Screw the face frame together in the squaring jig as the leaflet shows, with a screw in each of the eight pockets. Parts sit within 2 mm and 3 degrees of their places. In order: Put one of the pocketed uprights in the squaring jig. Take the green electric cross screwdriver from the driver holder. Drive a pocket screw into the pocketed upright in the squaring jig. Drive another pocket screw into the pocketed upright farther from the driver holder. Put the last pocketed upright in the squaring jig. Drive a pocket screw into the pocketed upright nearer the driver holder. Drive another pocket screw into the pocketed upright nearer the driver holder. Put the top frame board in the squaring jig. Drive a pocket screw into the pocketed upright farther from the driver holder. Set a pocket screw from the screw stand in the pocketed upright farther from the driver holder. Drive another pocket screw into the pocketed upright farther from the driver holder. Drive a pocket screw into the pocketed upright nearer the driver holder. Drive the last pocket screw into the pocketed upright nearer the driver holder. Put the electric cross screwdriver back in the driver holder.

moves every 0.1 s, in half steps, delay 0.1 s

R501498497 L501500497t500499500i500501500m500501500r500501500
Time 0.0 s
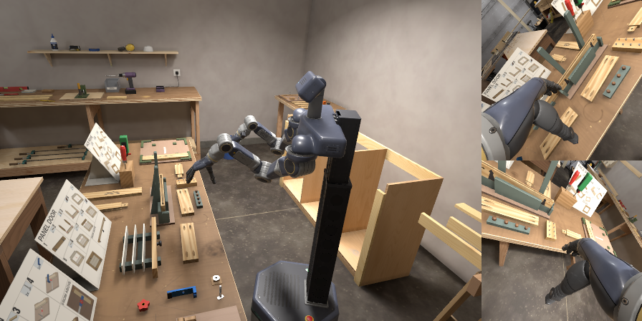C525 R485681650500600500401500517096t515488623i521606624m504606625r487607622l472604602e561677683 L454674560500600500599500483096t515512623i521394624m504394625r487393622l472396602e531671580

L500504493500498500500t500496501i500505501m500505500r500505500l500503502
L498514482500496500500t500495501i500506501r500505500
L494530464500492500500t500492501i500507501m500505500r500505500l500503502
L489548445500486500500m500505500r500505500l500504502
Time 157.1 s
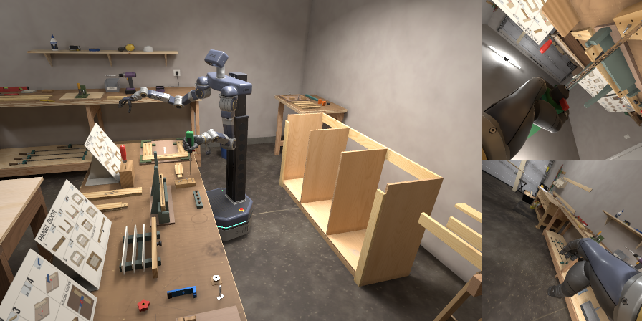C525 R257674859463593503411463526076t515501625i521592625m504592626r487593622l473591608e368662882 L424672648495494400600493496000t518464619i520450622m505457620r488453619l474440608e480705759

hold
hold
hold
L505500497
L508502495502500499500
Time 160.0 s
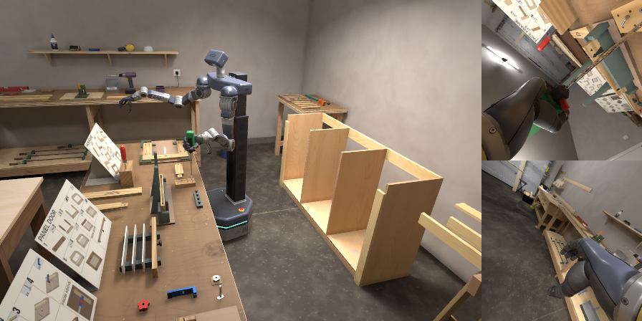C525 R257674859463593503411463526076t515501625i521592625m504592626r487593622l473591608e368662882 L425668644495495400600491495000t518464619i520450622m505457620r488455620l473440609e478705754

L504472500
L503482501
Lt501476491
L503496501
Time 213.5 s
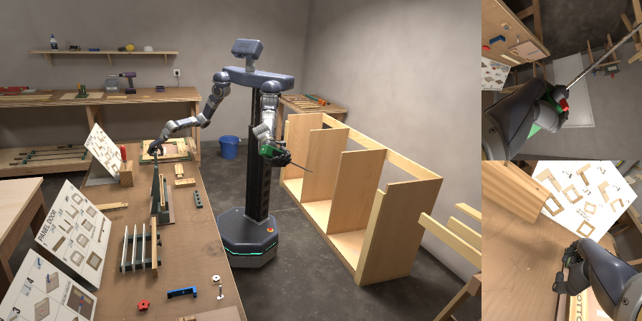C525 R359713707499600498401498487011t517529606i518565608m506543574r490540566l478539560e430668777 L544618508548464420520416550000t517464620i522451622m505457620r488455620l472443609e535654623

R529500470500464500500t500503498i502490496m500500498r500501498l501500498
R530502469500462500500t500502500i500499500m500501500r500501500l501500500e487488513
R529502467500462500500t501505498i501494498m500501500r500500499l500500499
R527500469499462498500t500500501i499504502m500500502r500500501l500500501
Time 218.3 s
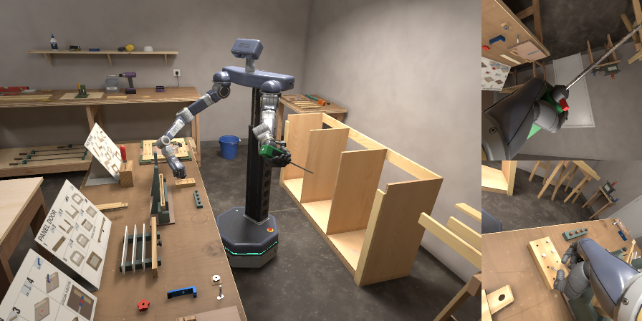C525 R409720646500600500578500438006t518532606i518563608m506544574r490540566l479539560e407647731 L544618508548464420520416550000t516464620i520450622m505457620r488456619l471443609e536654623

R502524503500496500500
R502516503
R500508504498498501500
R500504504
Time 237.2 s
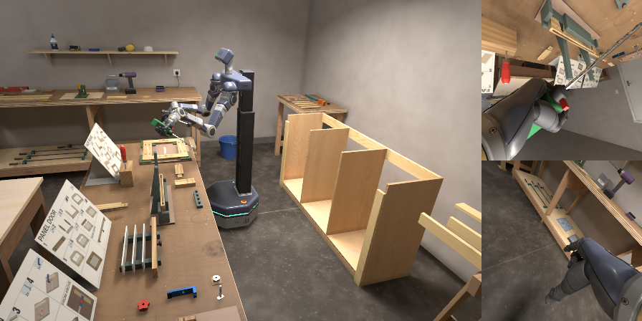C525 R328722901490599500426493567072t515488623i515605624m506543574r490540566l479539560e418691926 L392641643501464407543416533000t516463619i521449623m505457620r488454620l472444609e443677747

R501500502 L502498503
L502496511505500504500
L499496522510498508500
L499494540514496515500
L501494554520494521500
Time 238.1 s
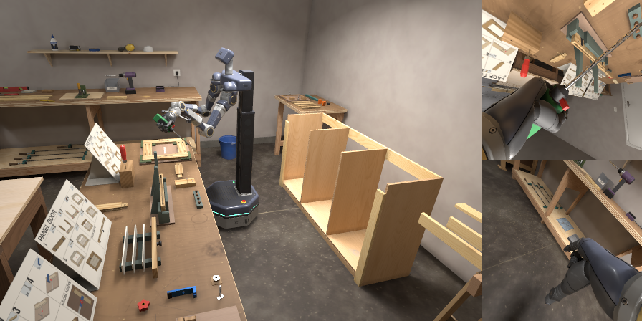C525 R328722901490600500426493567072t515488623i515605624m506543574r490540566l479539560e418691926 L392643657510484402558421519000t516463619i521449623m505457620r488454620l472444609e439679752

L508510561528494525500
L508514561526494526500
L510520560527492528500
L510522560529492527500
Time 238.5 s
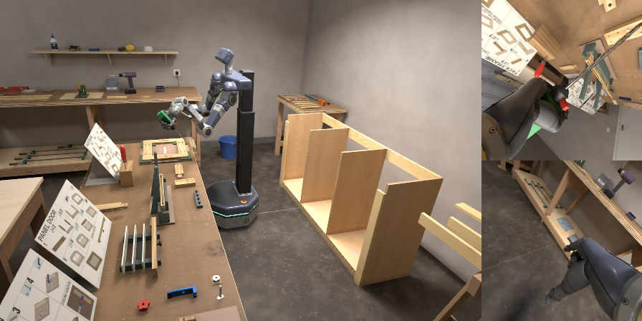C525 R328722901490600500426493567072t515488623i515605624m506543574r490540566l479539560e418691926 L393646671516505401572431508000t516463619i521449623m505457620r488454620l472444609e436680757

L510526560528492525500
L512530561528492525500l499502500
L512534561526494526500
L511536562526494526500
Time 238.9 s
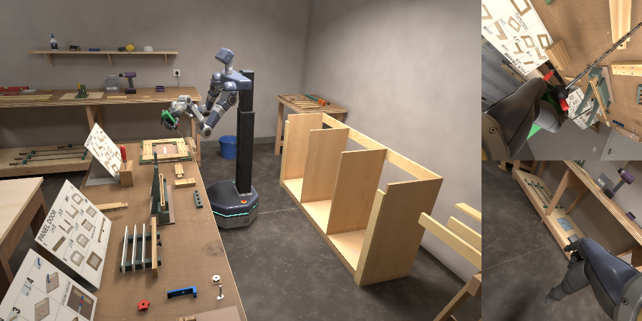C525 R328722901490600500426493567072t515488623i515605624m506543574r490540566l479539560e418691926 L395653684518528406584446500000t516463619i521449623m505457620r488454620l472444609e435683763

L512540564529492527500l500504499e505524542
L510544565529492527500e509526544
L510548565528494525500
L511550566526494526500
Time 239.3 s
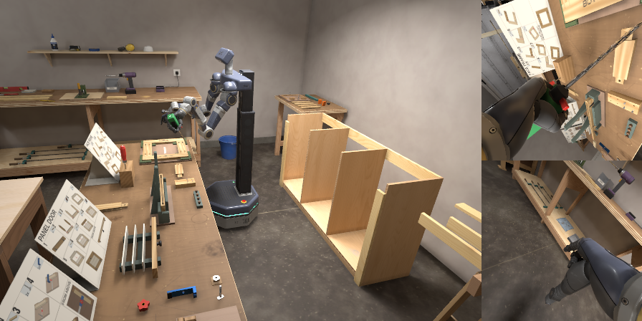C525 R328722901490600500426493567072t515488623i515605624m506543574r490540566l479539560e418691926 L397663698514549414593465495000t516463619i521449623m505457620r488454620l471444609e437689772

L510552569526494526500
L509556570528494525500
L505560572528494525500
L504562573527492523500
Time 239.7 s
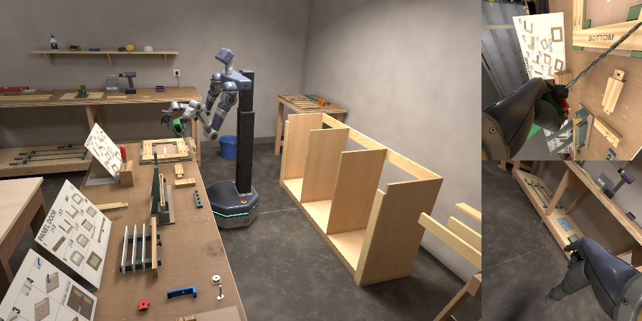C525 R328722902490600499426493567072t515488623i515605624m506543574r490540566l479539560e418691926 L398676713506567426599485494000t516463619i521449623m505457620r488454620l471444609e446697782

L504564573525492525500
L503566576526494526500
L501568577525494525500
L499566577525494525500
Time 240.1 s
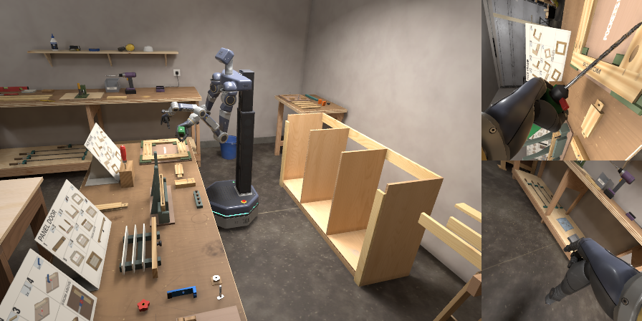C525 R328722902490600499426493567072t515488623i515605624m506543574r490540566l479539560e418691926 L398691730495580440600505499000t516463619i521449623m505457620r488454620l471445609e466704793

L497566575524496523500
L497564570523496521500
L496554557517496515500
L498542539509498511500
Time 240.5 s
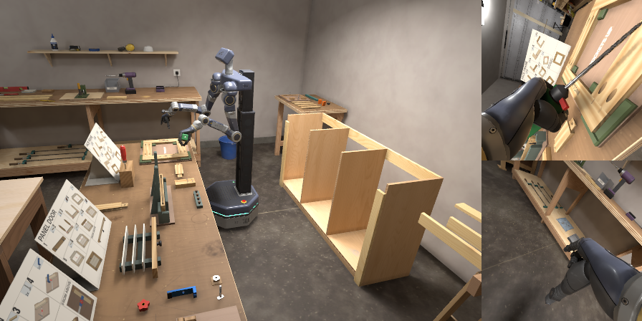C525 R328722902490600499426493567072t515488623i515605624m506543574r490540566l479539560e418691926 L397706747483587454598521505000t516463619i521449623m505457620r488454620l471445609e492703798

L498532523
L499524510501500502500
L500514504
L501506502
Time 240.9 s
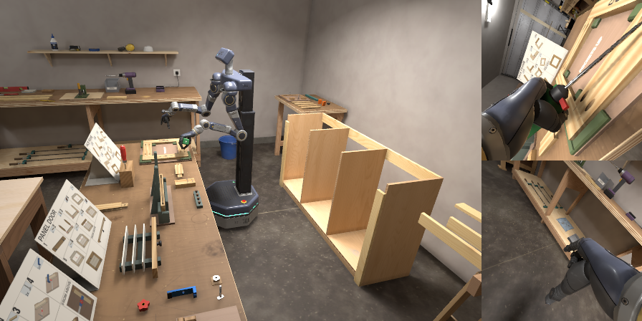C525 R328722902490600499426493567072t515488623i515605624m506543574r490540566l479539560e418691926 L395715753479588458596526507000t516463619i520449623m505457620r488454620l471445609e500701799

L503502501
hold
hold
hold
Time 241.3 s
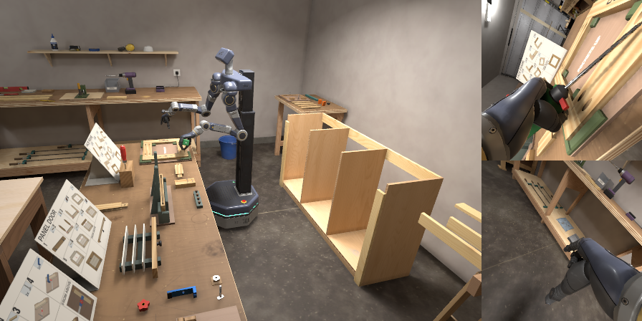C525 R328722902490600499426493567072t515488623i515605624m506543574r490540566l479539560e418691926 L395716753479588458596526507000t516463619i520449623m505457620r488454620l471445609e501701799

hold
hold
L501498502
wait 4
L502500503499502498500
L502504506501502497500
L502506506501502497500
L502502506
L502500506500502500500
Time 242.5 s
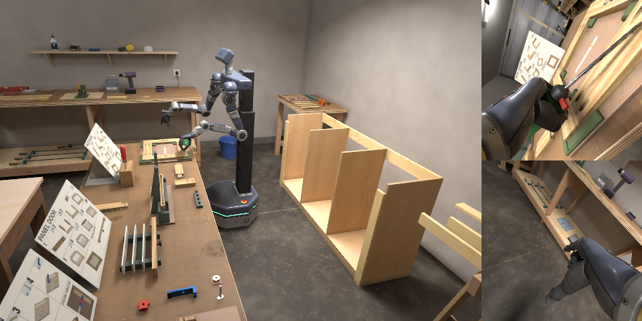C525 R328722902490600499426493567072t515488623i515605624m506543574r490540566l479539560e418691926 L395717754480589458597525506000t516463619i520449623m505457620r488454620l471445609e501701799

L500500504
hold
hold
hold
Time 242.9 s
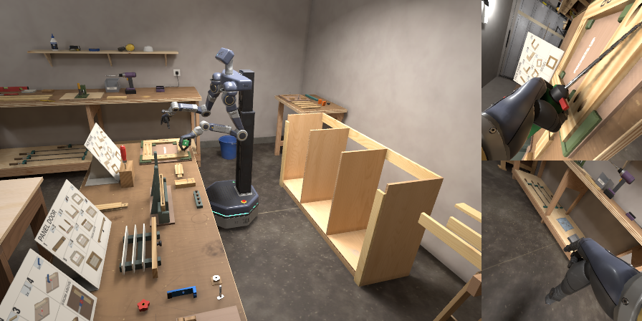C525 R328722902490600499426493567072t515488623i515605624m506543574r490540566l479539560e418691926 L395718755480589458597525505000t516463619i520449623m505457620r488454620l471445609e501701799

L502498503
hold
L502498506
L502500506
L501502509t498479493l501504499
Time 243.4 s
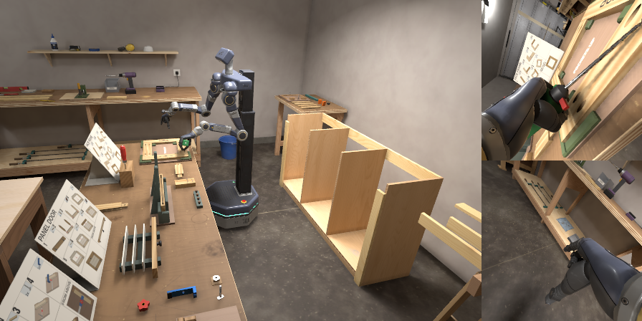C525 R328722902490600499426493567072t515488623i515605624m506543574r490540566l479539560e418691926 L395718756480589458597525505000t516463619i520449623m505457620r488454620l471445609e501701799

L501502509
L499500510
L499500510500498500500
L499502510
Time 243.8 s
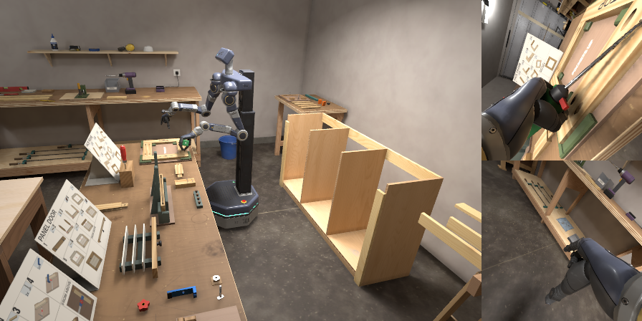C525 R328722902490600499426493567072t515488623i515605624m506543574r490540566l479539560e418691926 L394719758479589459597525505000t516464620i520449623m505457620r488454620l471445609e502701799

L500502512
L500500512500500500500
L499500510
L497500511
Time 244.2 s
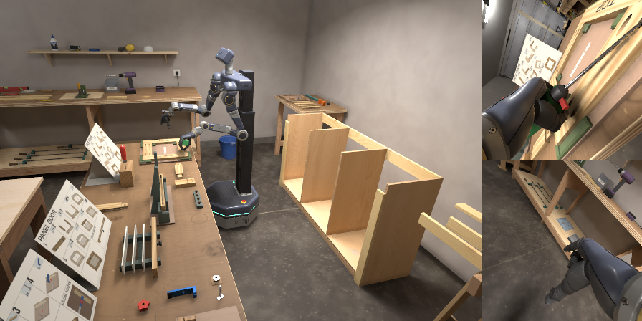C525 R328722902490600499426493567072t515488623i515605624m506543574r490540566l479539560e418691926 L394719760480589459597525506000t516464620i520449623m505457620r488454620l471445609e503700798

L497500511
L499500510
L499500513
L498500515
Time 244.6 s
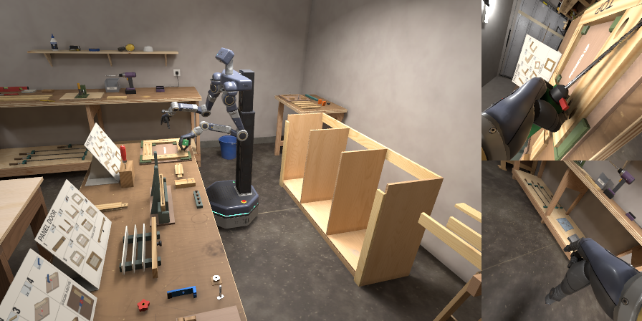C525 R328722901490600500426493567072t515488623i515605624m506543574r490540566l479539560e418691926 L394720761479589459597525506000t516464620i520449623m505457620r488454620l471445609e502701798

L496502519
L496502519
L495500522
L493502523
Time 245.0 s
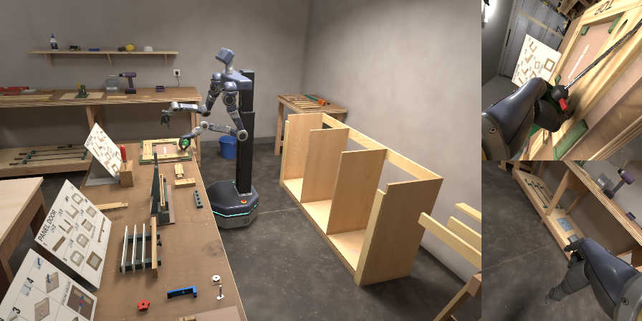C525 R328722901490600500426493567072t515488623i515605624m506543574r490540566l479539560e418691926 L393720762479589459597525506000t515464620i520449623m505457620r488454620l471445609e502701798

L493502526t504474489i499517492l502503500
L493502526
L492502529
hold
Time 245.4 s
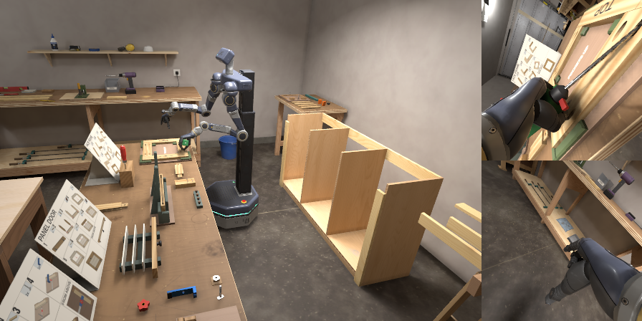C525 R328722901490599500426493567072t515488623i515605624m506543574r490540566l479539560e418691926 L393720762479589460597525506000t516463620i520450622m505457620r488454620l470444610e502701798

hold
hold
L492500529
hold
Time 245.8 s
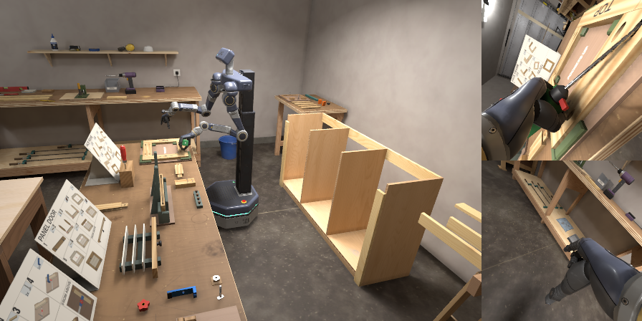C525 R328722901490599500426493567072t515488623i515605624m506543574r490540566l479539560e418691926 L393720763479589460597525506000t516463620i521450622m505457620r488454620l470444610e502701798

L492502529
hold
L490500530
hold
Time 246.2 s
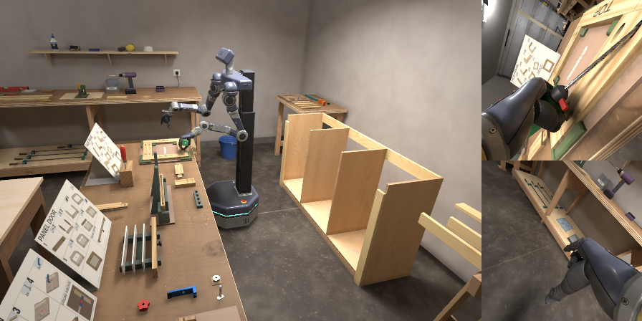C525 R328722901490599500426493567072t515488623i515605624m506543574r490540566l479539560e418691926 L393720763479589460597525506000t516464620i521450622m505457620r488454620l470444610e502701798

hold
L492502529
hold
L490500530
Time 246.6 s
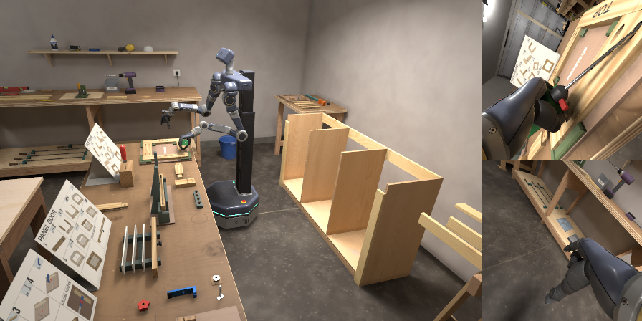C525 R328722901490599500426493567072t515488623i515605624m506543574r490540566l479539560e418691926 L393720763480589460597525506000t516464620i521450622m505457620r488454620l470444610e502701798

hold
hold
L492500529
L490500530
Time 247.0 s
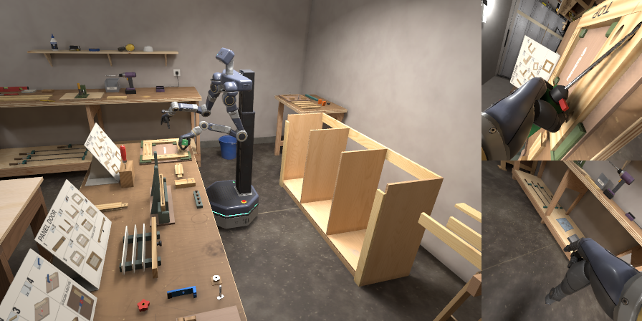C525 R328722901490599500426493567072t515488623i515605624m506543574r490540566l479539560e418691926 L392720764480589460597524505000t516464620i520450622m505457620r488454620l470444610e501701798

hold
L492502529
L493502530
L491500531
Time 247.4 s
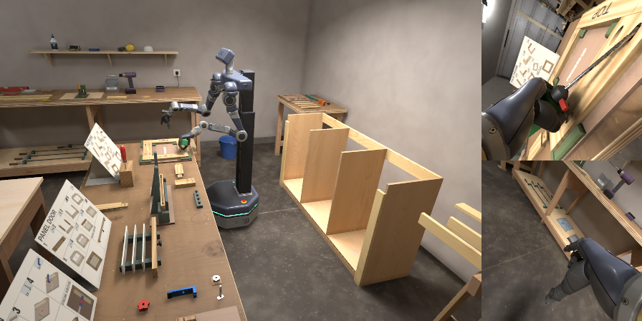C525 R328722901490599500426493567072t515488623i515605624m506543574r490540566l479539560e418691926 L392720764480589460597524505000t516464620i520450622m505457620r488454620l470444610e501701797

hold
hold
L490502530
hold
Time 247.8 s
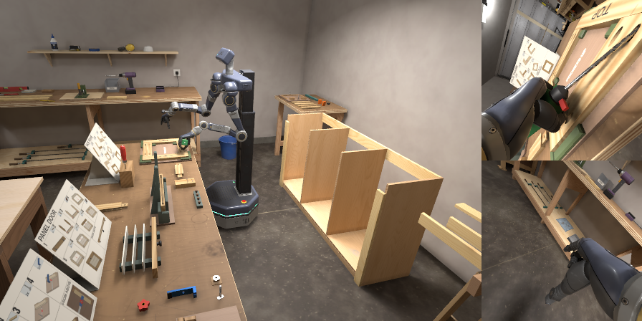C525 R328722901490599500426493567072t515488623i515605624m506543574r490540566l479539560e418691926 L392720764480589460597524505000t515464620i520450622m505457620r488454620l470444610e501701797

L491500531
hold
L490500530
L490502530
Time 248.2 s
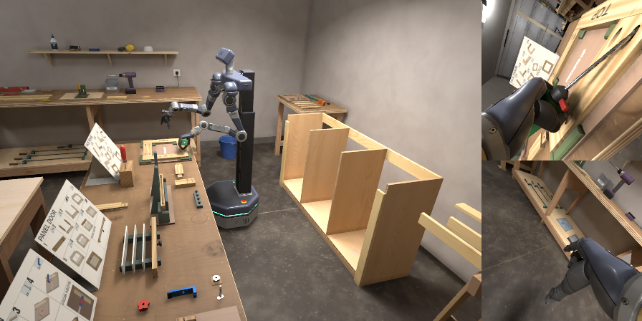C525 R328722901490599500426493567072t515488623i515605624m506543574r490540566l479539560e418691926 L392720765480590460597524505000t515464620i520450622m505457620r488454620l470444610e501701797

hold
L491502531
hold
hold
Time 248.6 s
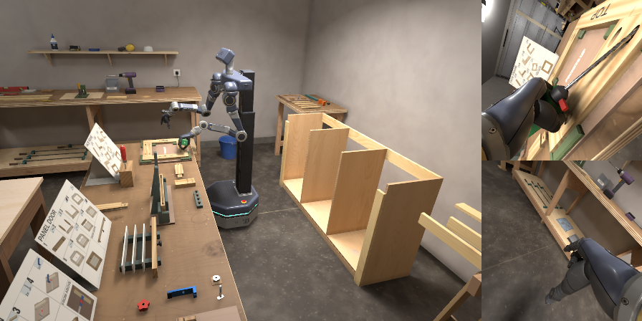C525 R328722901490599500426493567072t515488623i515605624m506543574r490540566l479539560e418691926 L392721765481590461597523505000t515464620i520451622m505457620r488454620l470444610e500701797

hold
hold
hold
hold
L493498523
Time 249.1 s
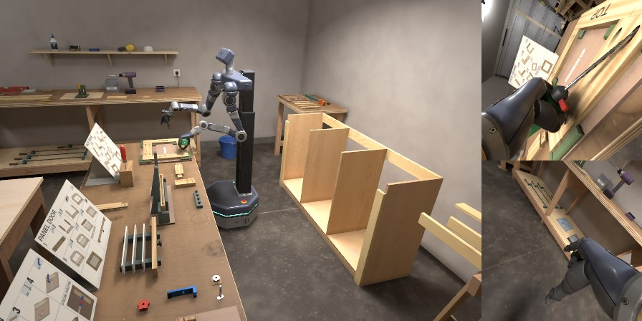C525 R328722901490599500426493567072t515488623i515605624m506543574r490540566l479539560e418691926 L392721765481590461597523506000t515464620i520451622m505457620r488454620l470444610e500701797

L496496517
L503492501
L508488483
L515482467
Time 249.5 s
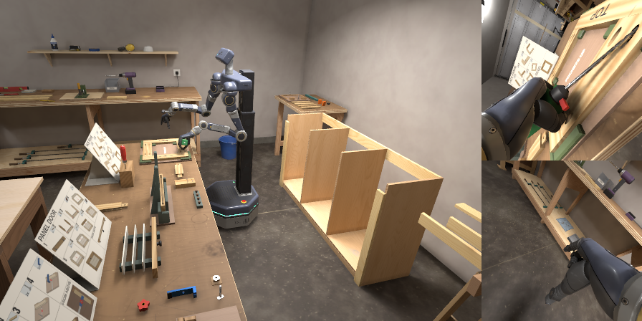C525 R328722902490600500426493567072t515488623i515605624m506543574r490540566l479539560e418691926 L392720765480590460597523504000t517464620i521450622m505457620r488454620l471444610e501701797

L519474455
L519466451
L516456450498498501500
L515454441492498498500
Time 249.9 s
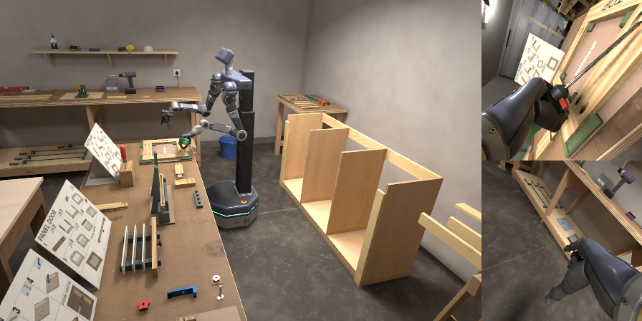C525 R328722902490600499426493567072t515488623i515605624m506543574r490540566l479539560e418691926 L395714755480589459597525506000t518463620i521450622m505457620r488454620l471444610e500701799

L517454430483500496500
L520454419480500494500
L522452411477500493500t501476490l501504499
L521452406474500493500
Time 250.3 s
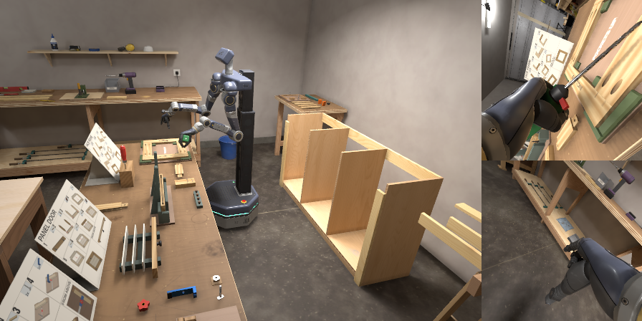C525 R328722902490600499426493567072t515488623i515605624m506543574r490540566l479539560e418691926 L399704738483584448597522503000t518463620i521450622m505457620r488454620l471444610e492703799

L521454406474500493500
L522456408474500493500
L522456408472500494500
L521454409471500492500
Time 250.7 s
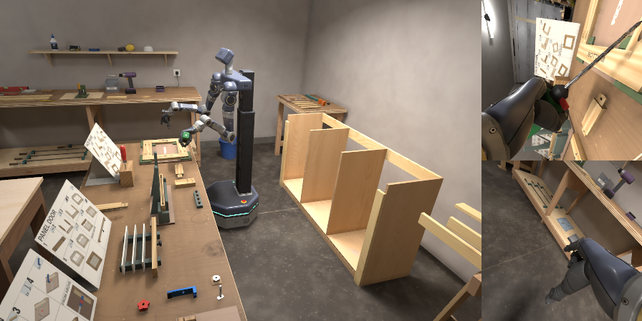C525 R328722902490600499426493567072t515488623i515605624m506543574r490540566l479539560e418691926 L404694717487573433599517499000t518463619i521450622m505457620r488454620l471444610e477705797

L521454409471500492500
L521456409470498493500
L521456409470500493500
L520458412470500490500
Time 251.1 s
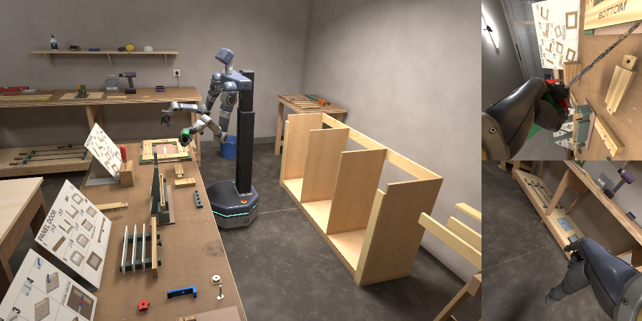C525 R328722901490600499426493567072t515488623i515605624m506543574r490540566l479539560e418691926 L408685696491557418599511496000t518463619i521450622m505457620r488454620l471444610e463703790

L519460415470500490500t500476490l501504499
L519464417470500493500e467484462
L518466420470500493500
L516468421470500493500
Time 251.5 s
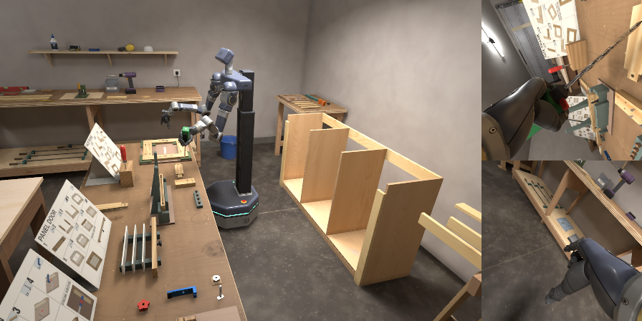C525 R328722901490600499426493567072t515488623i515605624m506543574r490540566l479539560e418691926 L412676676494538408600503494000t518463619i521450622m505457620r488454620l471445610e454700781

L518470423470500493500
L518474423471500492500
L517476426471500492500
L515480429471500492500
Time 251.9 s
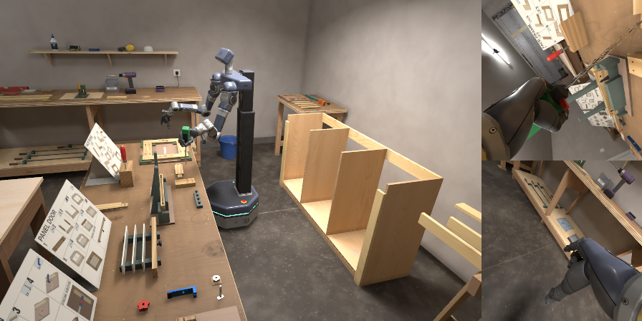C525 R328722901490600499426493567072t515488623i515605624m506543574r490540566l479539560e418691926 L416669658496517401600495495000t518463619i521450622m505457620r488454620l471445610e451696771

L513486435474500493500
L511496453481500496500t499477490
L506508472487502499500
L501516490494502499500e499500498
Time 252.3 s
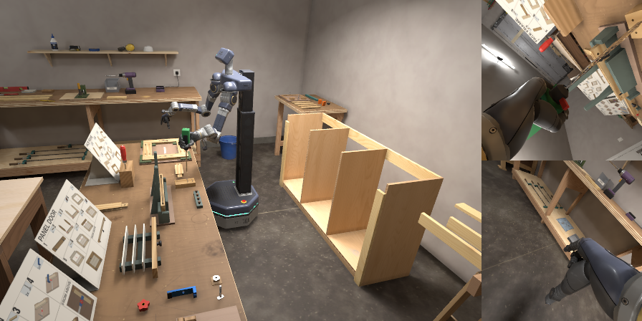C525 R328722901490600500426493567072t515488623i515605624m506543574r490540566l479539560e418691926 L419667645496500400599490496000t517463619i521450622m505457620r488454620l471445610e452693763

L500520500
L499520506
L502518503
L503514501
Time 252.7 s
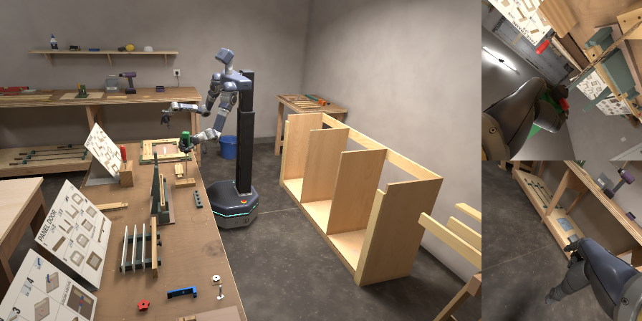C525 R328722901490600500426493567072t515488623i515605624m506543574r490540566l479539560e418691926 L418672644495498400599489496000t517463619i521450622m505457620r488454620l471445610e453694764

L503508501
L502502503
hold
hold
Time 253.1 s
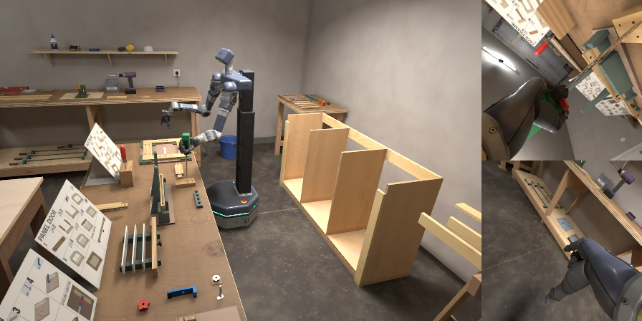C525 R328722901490600500426493567072t515488623i515605624m506543574r490540566l479539560e418691926 L418674644495498400599489496000t517463619i521450622m505457620r488454620l471445610e454695765

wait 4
L502496503
Lt498477491
hold
hold
L502498499
L504500495
L507502493
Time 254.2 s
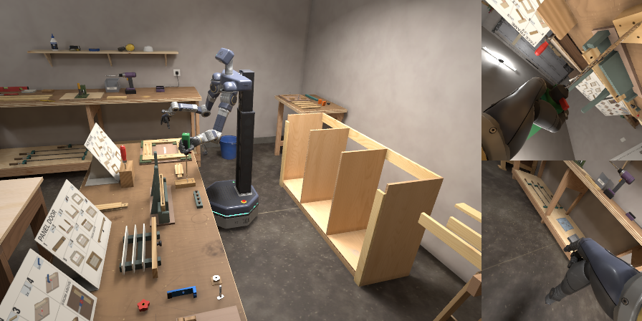C525 R328722901490600500426493567072t515488623i515605624m506543574r490540566l479539560e418691926 L418674644495498400599489496000t517463619i521450622m505457620r488454620l471444610e454695765

L507504493
L502504496
L499502498
L497502499
